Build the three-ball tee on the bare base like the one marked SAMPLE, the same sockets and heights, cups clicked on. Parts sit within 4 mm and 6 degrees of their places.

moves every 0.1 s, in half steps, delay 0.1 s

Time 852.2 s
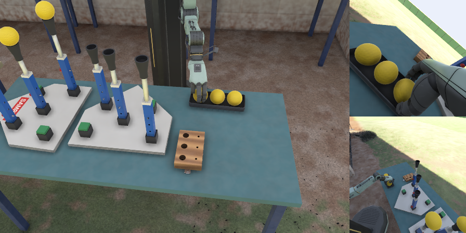C545 R520737524500600500501500400069t519510649i530599650m508599650r487548580e510692639

Rt501511499i500496500m500496499
Rt501511499i500494500m500494499r500500496
Rr500500497
Rt500510500r500500497
Rr500501497
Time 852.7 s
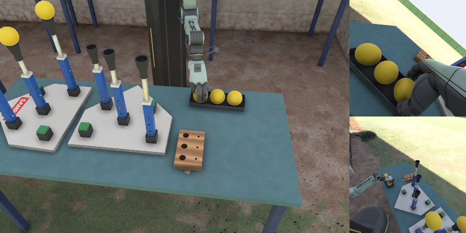C545 R520737524500600500501500400067t520513648i531600650m508600650r487548574e510692639

hold
R500488500t500511499r500501497
R500464500
R496442499500502500500r500501497
R486434497499504499500
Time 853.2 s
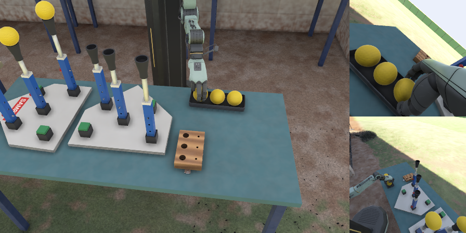C545 R520734524500600500501500400067t519513649i531599650m508599650r487550570e510692639

R465432492497508497500
R437426486493514496500t501511500r500501499
R417422481490518496500
R408422480490518496500
R405424483489518494500
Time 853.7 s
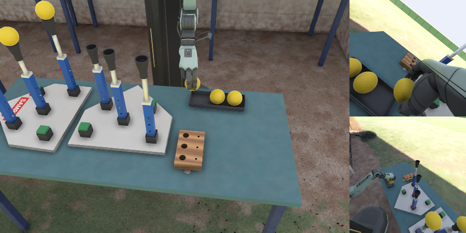C545 R507714521503600494490494401067t520513649i531599650m508599650r487551568e510692634

R407424485489518494500
R407424485487520496500
R405424486487520496500
R405424489487518496500
R405424489487518496500
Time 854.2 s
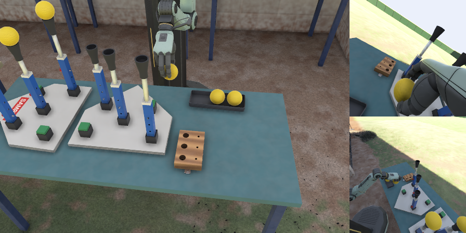C545 R481693516507598482472484405067t520513649i531599650m508599650r487551567e505691623

R405424489487518496500
R405424492489518494500
R405424495489518494500
R407424496487518496500
R408424497487518496500
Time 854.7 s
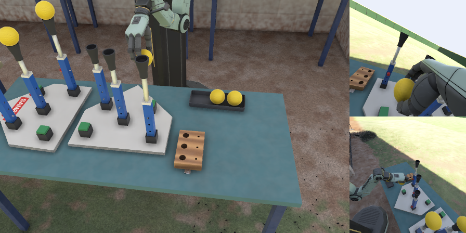C545 R455672513509595469456476414067t520513649i531599650m508599650r487551567e493687610

R407424499487518496500
R404426499487518496500
R404428499489518494500
R401434502489518494500
R400440503486516494500
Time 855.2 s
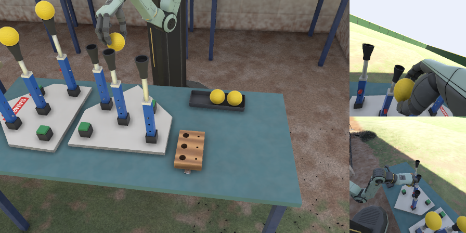C545 R429651512508590457441469425067t520513649i531599650m508599650r487551567e475679600

R407458505487514496500
R422482503492512497500
R449508502494508497500
R480528500497504500500
R500528500
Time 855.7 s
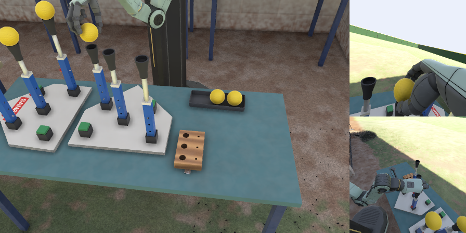C545 R406643513507585448431466436067t520513649i531599650m508599650r487551567e462672599

R504514501
hold
hold
hold
R500504500
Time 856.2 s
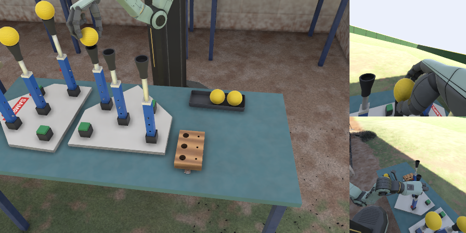C545 R406647513506585448431466436067t520513649i531599650m508599650r487551567e465674600

R497510500
R499514501
R500512500
R500508500
R500504500
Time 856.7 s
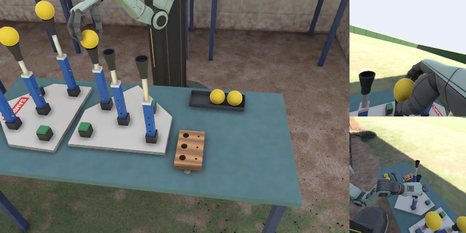C545 R405650513506585448431466436067t520513649i531599650m508599650r487551567e466675601

R501502501
hold
hold
hold
R500500500t501506500i499497500m500498500
Rt500501500i500499500m500499500
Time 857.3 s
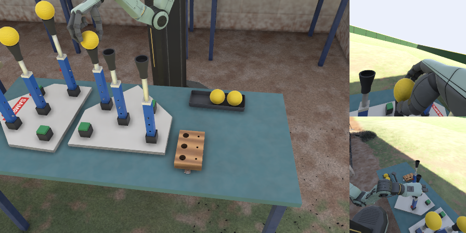C545 R405651513506585448431466436067t520513649i531599650m508599650r487551567e466676602

Rt500499500i500501500m500501500
hold
Rt500499500i500502500m500502500
hold
Rt500495500i500505500m500505500r500500501
Rt500494500i500507500m500507500r500498506
Rr500499506
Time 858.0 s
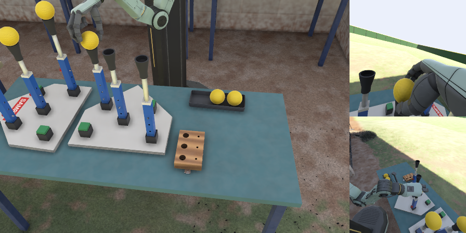C545 R405651513506585448431466436073t520509649i531602650m508602650r487551568e466676602

Rr500499506
Rr500499506
Rr500499505
Rr500499504
hold
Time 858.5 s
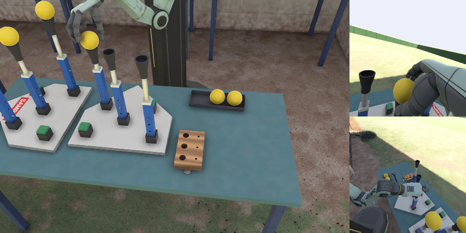C545 R405651513506585448431466436084t520504649i531608650m508608650r487549578e466676602

hold
R498478513t500497500i500503500m500503500
R498454524
R497444528
R501448524
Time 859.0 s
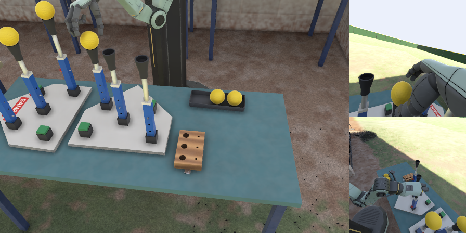C545 R405644516506585448431465436089t520502649i531611650m508611650r487548579e464674601

R530462507501494501500
R562480489504488504500
R591504476507482507500
R606526472508480509500
R608544476510480507500
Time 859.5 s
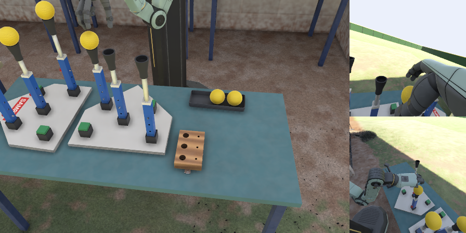C545 R420639515507587451439465429090t520502649i531611650m508611650r487548579e464673598

R602554481510480504500
R601562486510480504500
R599566487511482506500
R598568488513482504500
R598568488513482504500
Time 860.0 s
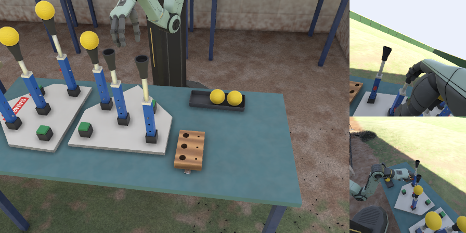C545 R448656511509592462455470416090t520502649i531611650m508611650r487548579e482681600

R598568491511482506500
R598568494511480506500
R599566496513480504500
R599566498513482504500
R599566501511482506500
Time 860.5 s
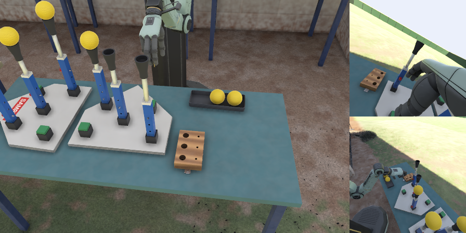C545 R476675509509596475472478406090t520502649i531611650m508611650r487548579e497687608

R599566504510480504500
R600564508510480504500
R600562511511480506500
R600562514511480506500
R602562515510480504500
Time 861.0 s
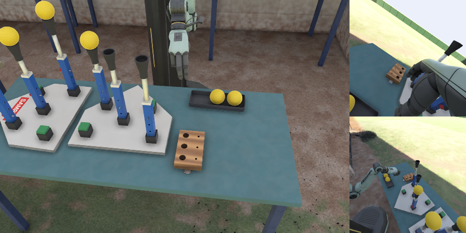C545 R503693511507599487491488401090t520502649i531611650m508611650r487548579e507690617

R600562520508480506500
R600562522508480506500
R597560525508480506500
R590560524508480506500
R573558521507484502500
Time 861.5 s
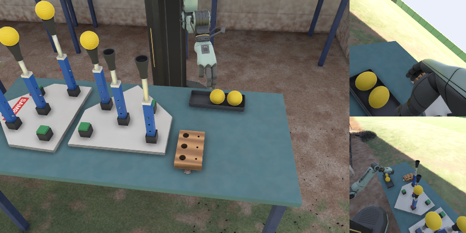C545 R531710518501600497511497401090t520502649i531611650m508611650r487548579e511691625

R554554515504488501500
R528548509
R508538503
R500520500
R497506500
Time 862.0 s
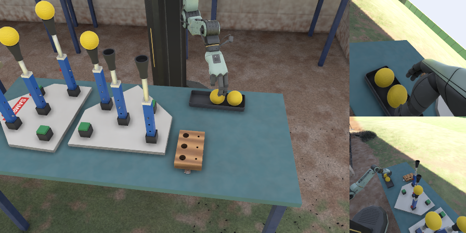C545 R541723521499600500518500402090t520502649i531611650m508611650r487548579e511692629

hold
hold
R500514500
R501530499
R501538499
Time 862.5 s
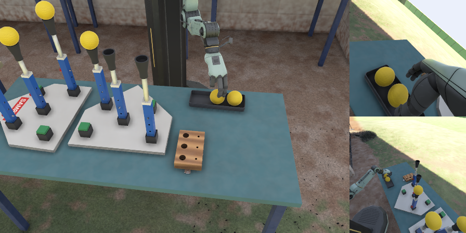C545 R540726520500600500518500402090t520502649i531611650m508611650r487548579e511692630

R501540501
R501538501
R500532500500500500500
R500524500
R500516500
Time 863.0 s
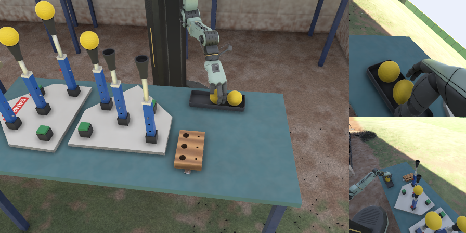C545 R541736520500600500518500402090t520502649i531611650m508611650r487548579e511692632

R500508500
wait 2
Ri500499500m500498500
Rt500503500i500496500m500495500
hold
Rt500503500i500496500m500495500
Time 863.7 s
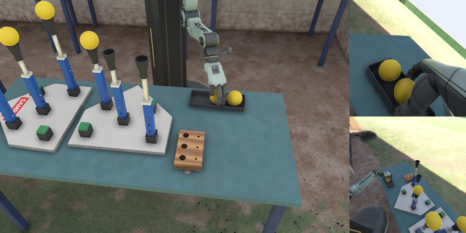C545 R541737520500600500518500402088t520502649i531609650m508609650r487548579e511692632

Rt500503500i500495500m500495500
Rt500503500m500495500
Rt500503500i500495500m500495500
Rt500503500i500495500m500495500
Rt500504500i500495500m500495500
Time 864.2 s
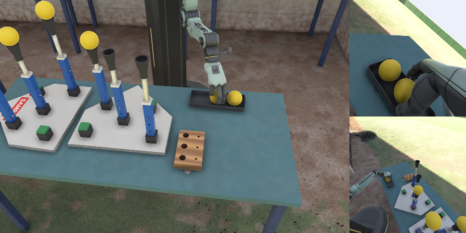C545 R541737520500600500518500402076t520507649i531602650m508601650r487548579e511692632

Ri500495500m500495500
Rt500499500i500495500m500499500
Ri500495500
Rt500504500i500499500m500498500
Rt500510500i499499500m500496499r500500498
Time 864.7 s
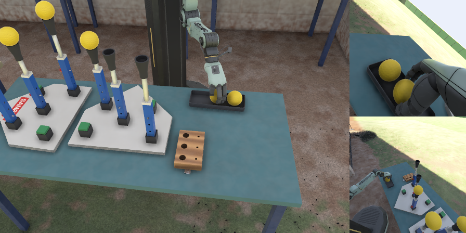C545 R541737520500600500518500402070t520507649i531596650m508597650r487548579e511692632

Rt500513500i499498500m500495499r500500496
Ri499496500
Ri500495499m500494499r500500496
Rr500500497
Rr500500497
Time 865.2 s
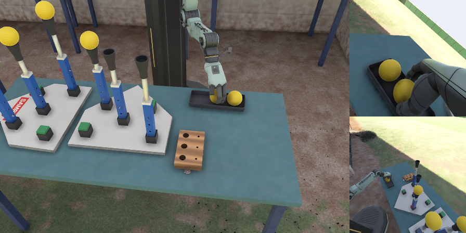C545 R541737520500600500518500402067t519510649i531596650m508596650r487548575e511692632

R500496500r500501497
R500476500
R499452499t501511499r500501497
R493440496499502499500
R482436490499504499500r500501497
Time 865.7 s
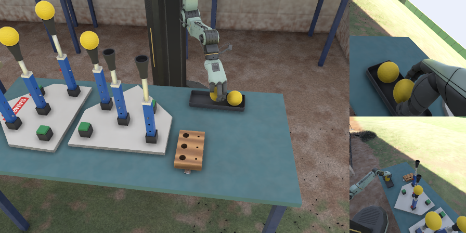C545 R541732520500600500518500402067t520510649i531596650m508596650r487550571e511692631

R459430475496508496500
R437424461493510493500
R424424457492512491500r499501499
R420424455492514491500
R417424458492516491500
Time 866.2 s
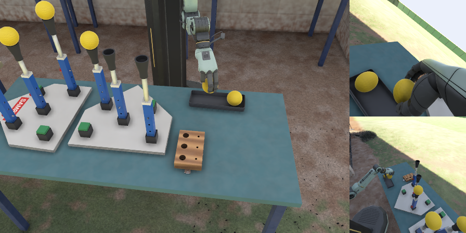C545 R528713513505600494510494401067t520510649i531596650m508596650r487551568e511691624

R418424459490516493500
R417424461490514493500
R416424462490514493500
R416424465490514493500
R416422468490512493500
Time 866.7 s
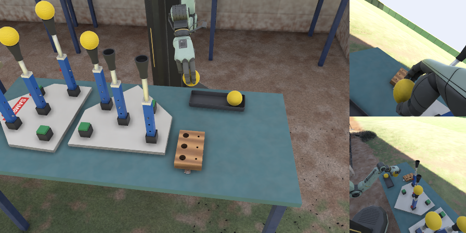C545 R505692501512598484495485401067t520510649i531596650m508596650r486551567e506689611

R417422472490512493500
R415420474490514493500
R415420476490514493500
R415420479490512493500
R415420482490512493500
